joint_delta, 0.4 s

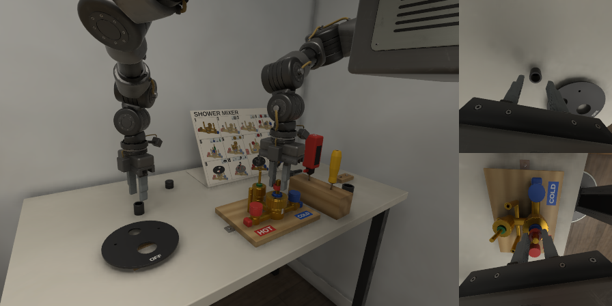R joints 78 -10 -115 95 -68 -14 89, 364 37 116, 0 0 -100, -96 -27 0, 25. L joints 77 26 -124 56 -50 11 -127, 595 355 65, 0 0 -100, -96 -27 0, 46. Torso joints 918. Base. Camera -74 506 386, 79 -54 -29, -56 -83 4

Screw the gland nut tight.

R487499492484509493486510 B500500500
